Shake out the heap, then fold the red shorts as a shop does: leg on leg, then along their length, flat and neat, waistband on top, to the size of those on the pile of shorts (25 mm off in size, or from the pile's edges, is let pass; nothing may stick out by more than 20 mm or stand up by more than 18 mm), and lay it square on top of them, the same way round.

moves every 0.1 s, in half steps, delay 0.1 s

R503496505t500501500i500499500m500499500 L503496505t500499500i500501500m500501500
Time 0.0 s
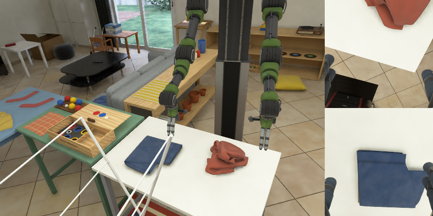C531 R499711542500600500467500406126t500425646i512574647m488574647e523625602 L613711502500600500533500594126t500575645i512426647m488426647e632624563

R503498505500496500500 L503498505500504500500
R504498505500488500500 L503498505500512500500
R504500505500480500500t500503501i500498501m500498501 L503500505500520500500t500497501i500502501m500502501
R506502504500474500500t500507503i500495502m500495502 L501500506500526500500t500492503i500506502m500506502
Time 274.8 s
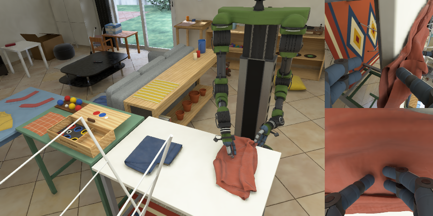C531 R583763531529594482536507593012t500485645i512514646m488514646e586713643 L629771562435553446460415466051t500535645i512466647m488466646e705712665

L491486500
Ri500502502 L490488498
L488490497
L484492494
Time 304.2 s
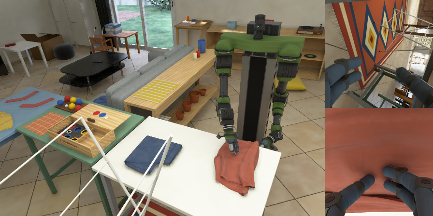C531 R588763537529594482540505591012t500485646i512514647m488514646e592751638 L640816577434552446460415466051t500534645i512467647m488467646e712760684

L467490491486490513500t500496500i500503500m500502500
L467488491484488514500t500487497i500511498m500510498
L469486490483488517500t500504501i500498501m500498501
L478482490482490519500
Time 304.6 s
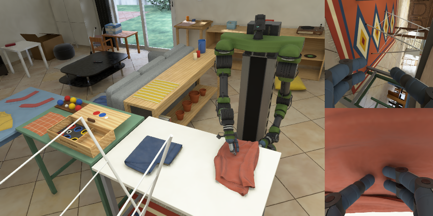C531 R588763537529594482540505591012t500485646i512514647m488514646e592751638 L635814575433542438469409471031t500523644i512475646m488475645e720762675

L487478491481494520500t500508502
L492474493478498524500
L495470494476502524500
L496466495475504527500
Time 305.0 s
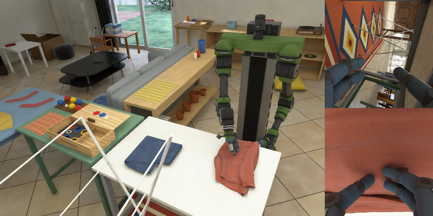C531 R588763537529594482540505591012t500485646i512514646m488514646e592751638 L633810574431527433481404481043t500531646i512471647m488470646e720764670

L496462495473504528500
L496460497473504528500
L496456497471504529500
L498456496471504529500
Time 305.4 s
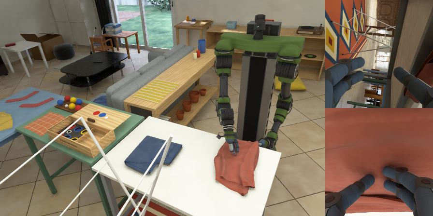C531 R588763537529594482540505591012t500485646i512514646m488514646e592751638 L632804573427507432495400495044t500531646i512471647m488470646e716766667

L498456496471504529500
L497456495474506530500
L497458495474508530500
L499458494476510529500
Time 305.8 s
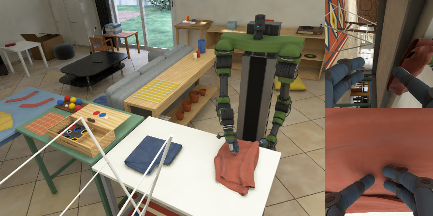C531 R588763537529594482540505591012t500485646i512514646m488514646e592751638 L632796572425486435511401509044t500531646i512471647m488470646e711769662

L499460494478512528500
L498460492480512527500
L498462492479512525500
Ri500501500 L498464492481510525500
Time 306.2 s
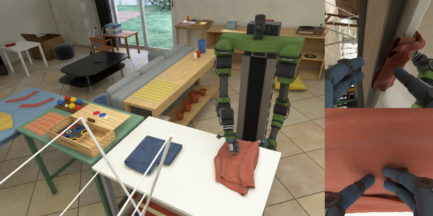C531 R588763537529594482540505591012t500485646i512514646m488514646e592751638 L631791571425470441525405518044t500531646i512471647m488470646e707770658

L499466494482510522500
L502470495483510521500
Ri500501501 L502470495484510518500
L500474496486508518500
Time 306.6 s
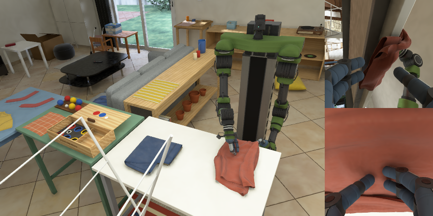C531 R588763537529594482540505591012t500485646i512514646m488514646e592751638 L632785570427454450538411526044t500531646i512471647m488470646e702772650

L500478496489506514500
L499484498
hold
hold
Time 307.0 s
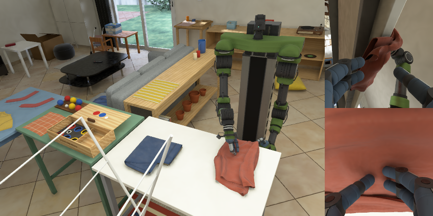C531 R588763537529594482540505591012t500485646i512514647m488514646e592751638 L632782569428447454544415529044t500531646i512471647m488470646e700773647

hold
Ri500502500
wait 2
L499498498499500503500
Ri500501501 L498498496499498503500
L495500494497496504500
L493500490497494504500
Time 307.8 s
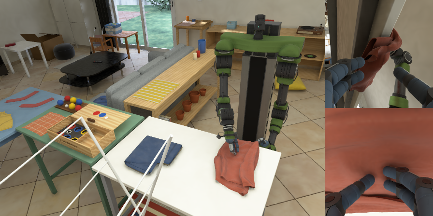C531 R588763537529594482540505591012t500485646i512515646m488514646e592751638 L631782569429447454545415529044t500531646i512471647m488470646e699773646

L491500486495494504500
L491498485496492506500
L487498482496492506500
L487498482496492506500
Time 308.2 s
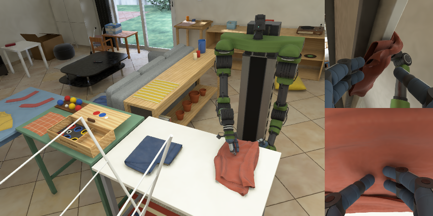C531 R588763537529594482540505591012t500485646i512514647m488514646e592751638 L630782567432444452546417532044t500531646i512471647m488470646e697773642

L486498480
L485498478497494504500
L484498479
L483498477
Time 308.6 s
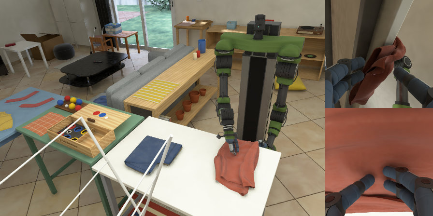C531 R588763537529594482540505591012t500485646i512514647m488514646e592751638 L628782563436441451547419535044t500531646i512471647m488470646e693773638

L484498479
L484498481
L486498484
L487498486
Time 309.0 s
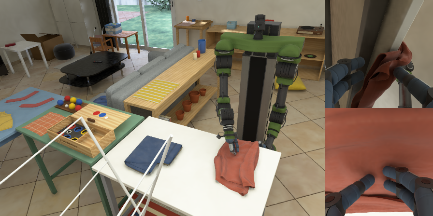C531 R588763537529594482540505591012t500485646i512514647m488514646e592751638 L626782560436441451547419536044t500531646i512471647m488470646e691773634

hold
Ri500501500 L496498495
hold
hold
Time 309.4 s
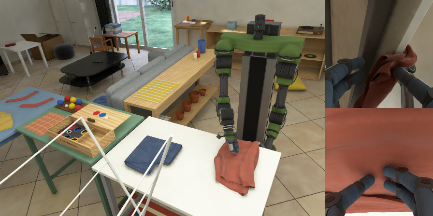C531 R588763537529594482540505591012t500485646i512514647m488514646e592751638 L624782558436441451547419536044t500531646i512471647m488470646e690773633

Ri500500501
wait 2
Ri500501500 L501494502
L501490502
L501486502
L501484502
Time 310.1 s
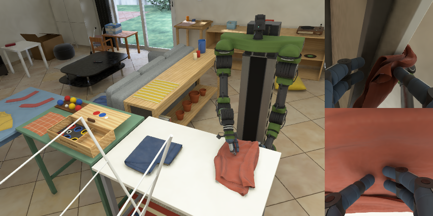C531 R588763537529594482540505591012t500485646i512514647m488514646e592751638 L624781558436441451547419536044t500531646i512471647m488470646e691773634

L502482504
L502484504t500495500i500504500m500504500
L502486504i500505500m500505500
Lt500495500i500505500
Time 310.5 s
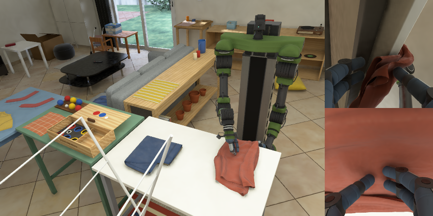C531 R588763537529594482540505591012t500485646i512514647m488514646e592751638 L624778558436441451547419536038t500528646i512473647m488473646e692773635

L504494505t500495500i500505500m500505500
L504496505t500495500i500505500m500505500
L505496506t500495500i500505500
L504494505t500495500i500505500m500505500
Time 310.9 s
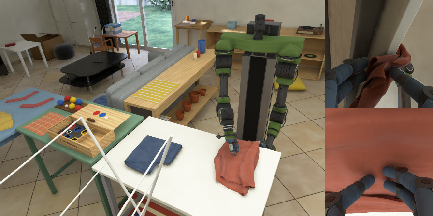C531 R588763537529594482540505591012t500485646i512514647m488514646e592751638 L625778559436441451547419536027t500522646i512479647m488478646e693773636

L504494505t500495500i500505500m500505500
L504494505t500495500i500505500
L504496505t500494500i500505500m500505500
L504496505t500494500i500505500m500505500
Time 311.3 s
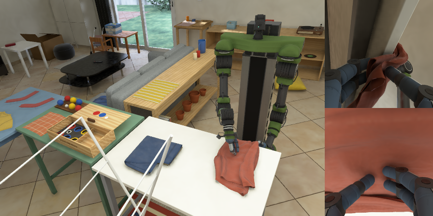C531 R588763537529594482540505591012t500485646i512514647m488514646e592751638 L626777559436441451547419536016t500516646i512485647m488483647e693773637

Lt500494500i500505500m500505500
Lt500494500i500505500m500505500
Lt500494500i500506500m500505500
Lt500493500i500506500m500506500
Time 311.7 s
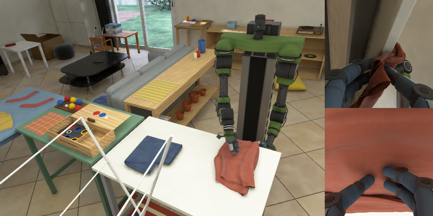C531 R588763537529594482540505591012t500485646i512514647m488514646e592751638 L626777559436441451547419536006t500511646i512489647m488487647e694773638

Lt500493499i500507499m500506499
Lt500497498i500508499m500507499
Li500506498m500507499
Lt500497498i500503498m500507499
Lm500507499
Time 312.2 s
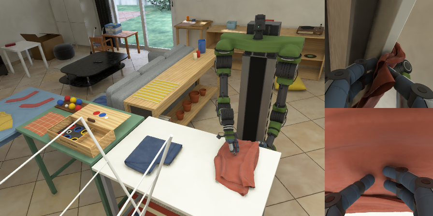C531 R588763537529594482540505591012t500485646i512514647m488514646e592751638 L626777560436441451547419536003t500511647i512492648m488491648e694773638

Lm500508499
Lt500491496i500507497m500507497
Lt500480490i500516493m500515492
Lt500470482i500524488m500523487
Lt500468480i500525486m500525485
Lt500469481i500524487m500524486
Lt500473484i500521489m500521488
Rt500496500i500505500m500504500 Lt500477487i500518491m500518490
R503494501501502502500t500487500i500515499m500513500 Lt500480490i500515493m500515493
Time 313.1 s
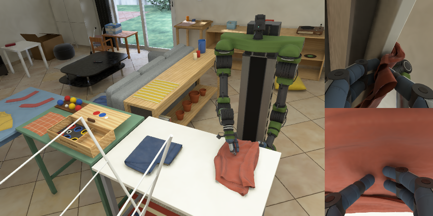C531 R588763537529594482540505591013t500484646i512515646m488515646e592751638 L626777560436441451547419536000t500510646i512493647m488494647e694773638

R505488502504502505500t500486500i500519499m500514500 Li500516493
R510480502506504508500i500519499m500511500 Lt500479489m500516492
R514476502508504512500t500495500 Li500517492
R517478503509504514500i500500501 Lt500478488m500517491
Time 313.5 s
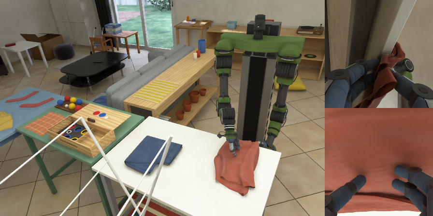C531 R589761537525595484542504591044t500471646i512535645m488528647e593750637 L626777559436441451547419536000t500510646i512493647m488494647e694773638

R521484503511506515500i500495501 Lt500477488i500518491m500518491
R527490505511506515500i500494501 Lt500476487i500519491
R529494506512506516500 Lm500519490
R535496508512506516500 Lt500475486i500520490
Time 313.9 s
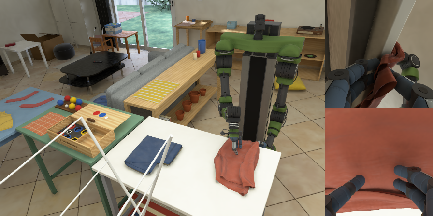C531 R593759537517598489544502590042t500470646i512530646m488529647e596748634 L626777559436441451547419536000t500510646i512493647m488494647e694773638

R536498510513506518500 Lt500474485m500520489
R536498510510508517500 Li500521489m500521489
R533498509510508517500 Lt500473484i500522489
R528502509509506515500 Lt500472483m500522488
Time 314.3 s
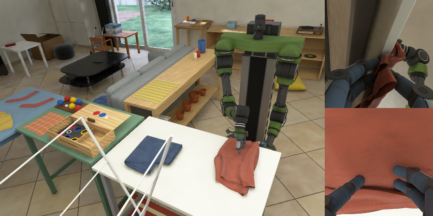C531 R598759538508600495547501588042t500470646i512529646m488529647e602746632 L626777559436441451547419536000t500510646i512493647m488494647e694773638

R526506508509506514500 Li500523488
R520516506508504512500 Lt500471482m500523487
R515522504506504508500 Lt500470482i500524487
R509520505 Lt500470481m500524486
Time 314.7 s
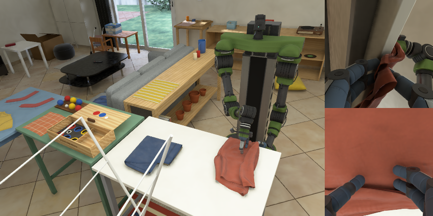C531 R601760539502600499550500587042t500470646i512529646m488529647e604745631 L626777559436441451547419536000t500509646i512493647m488494647e694773638

R504512505502502504500
hold
hold
hold
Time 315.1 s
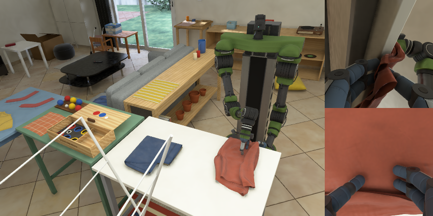C531 R602763540500600500551500586042t500470646i512529646m488529647e606745632 L626777559436441451547419536000t500509645i512493647m488494647e694773638

hold
R500500500
R500502500
R500504500
R499506503
R499506503
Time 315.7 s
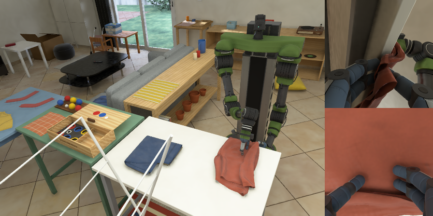C531 R602763539500600500551500586042t500470646i512529646m488529647e606746632 L626777559436441451547419536000t500509645i512493647m488494647e694773638

R499506503
R499506503
R499508503 Lt500470482m500523487
R499506503t500503499i500498500m500498500
R500504504t500509498i500493499m500493499 Lt500474485i500521489m500520489
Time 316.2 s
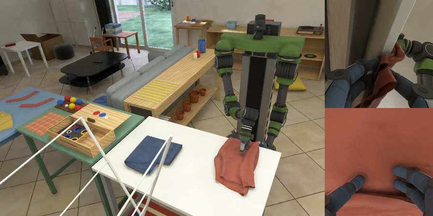C531 R602764539500600500551500586042t500470646i512529646m488529646e606746632 L626777560436441451547419536000t500509645i512493647m488494647e694773638

Rt500515496i500489498m500489498 Lt500478488i500518491m500517491
Rt500514496i500489498m500489498 Lt500481491i500515493m500515493
Rt500512497i500489498m500489498 Lt500480490i500516493
R501502502t500505499i500494499m500494499 Lt500479489i500517492m500516492
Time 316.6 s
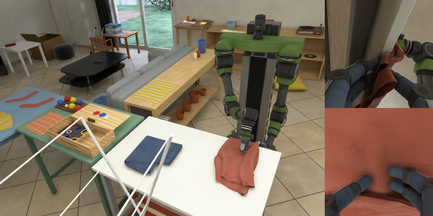C531 R602764540500600500551500586019t500484642i512520645m488520645e606746632 L626777559436441451547419536000t500510646i512493647m488494647e694773638

R502502504t500500501i500498500m500497500 Lt500478489m500517492
Rt500498502i500500501m500499501 Lt500477488i500518491m500518491
R499504503t500497502i500501501m500500501
Rt500497502i500502501m500501501 Lt500476487i500519491
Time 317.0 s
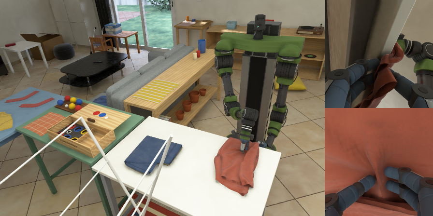C531 R602764540500600500551500586015t500485643i512516645m488517645e606746632 L626777560436441451547419536000t500510646i512493647m488494647e694773638

Ri500502501 Lt500475486i500520490m500519490
Rt500498501
Rt500497501i500503501m500502501 Lt500478489i500517492m500517492
R500504504t500495501i500504501m500504501 Lt500482492i500514494m500514494
Rt500493502i500506502m500506502 Lt500483492m500513494
Rt500493501i500507501 Lt500482491m500514493
Rt500493501i500507502m500506502 Lt500481491i500515493m500515493
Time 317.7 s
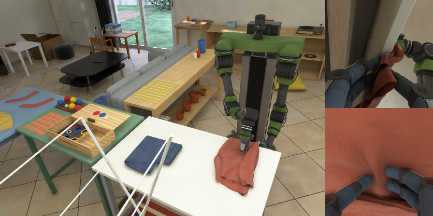C531 R602764540500600500551500586021t500480645i512518645m488519645e606746633 L626777560436441451547419536000t500510646i512493647m488494647e694773638

Rt500494501i500507502m500507502 Lt500480490i500516493
Rt500495501i500506502m500508502 Lm500516492
Rt500496501i500507502m500508502 Lt500479489i500517492
R502506504t500500501i500503501m500503501 Lt500478488m500517491
Rt500503499i500499500m500499500 Lt500477488i500518491m500518491
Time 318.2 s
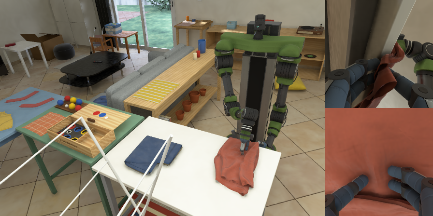C531 R602764540500600500551500586029t500475646i512522646m488521646e606746633 L626777560436441451547419536000t500510646i512493647m488494647e694773638

Rt500508498i500495499m500495499 Li500519491
R502504504t500511496i500492498m500492498 Lt500476487m500519491
R500504504t500515495i500489497m500488497 Lt500475486i500520490m500519490
R500504504t500514495i500489497m500488497 Lt500477488i500519491m500518491
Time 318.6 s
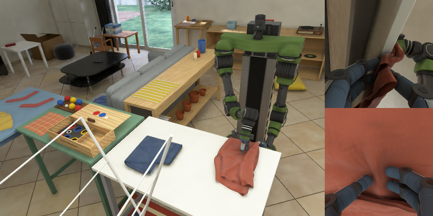C531 R602764540500600500551500586012t500486642i512515644m488515644e606746633 L626777560436441451547419536000t500510646i512493647m488494647e694773638

Rt500512495i500489497m500488497 Lt500476487
R500502504t500506499i500494499m500493499 Lt500475486i500520490m500519490
R500504504t500500501i500498500m500497500 Lt500477488i500519491m500518491
Rt500498502i500500501m500499501 Lt500480490i500516493m500515493
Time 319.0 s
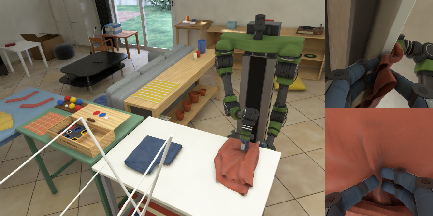C531 R602765540500600500551500586000t500492641i512510643m488510644e606747633 L626777560436441451547419536000t500510646i512493647m488494647e694773638

Rt500497502i500501501m500500501 Lt500484493i500512495m500512495
Rt500496502i500502501m500501501 Lt500488495i500509496m500509496
Ri500502502m500502501 Lt500490496i500508497m500507497
R502506504t500495502i500504502m500504502 Lt500489495m500508496
Rt500495503i500504502m500505502 Lt500488495i500509496m500509496
R503506505i500505502m500505502 Lt500487495i500510496m500510496
R501506506t500500502i500499502m500499502 Lt500486494i500511495m500511495
R501506506t500501502m500499502
